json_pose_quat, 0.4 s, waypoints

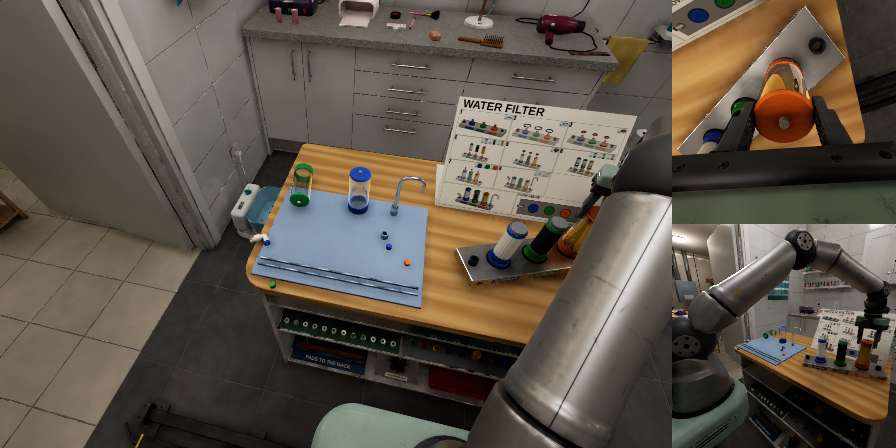R 613 -304 151, 0 0 -100, -32 -95 0, 56. Base. Camera 8 167 712, 63 14 -77, 22 -98 0
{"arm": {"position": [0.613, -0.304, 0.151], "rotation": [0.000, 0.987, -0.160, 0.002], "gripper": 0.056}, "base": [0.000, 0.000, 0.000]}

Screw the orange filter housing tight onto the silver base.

{"arm": {"position": [0.612, -0.304, 0.153], "rotation": [0.000, 0.984, -0.177, 0.001], "gripper": 0.048}}
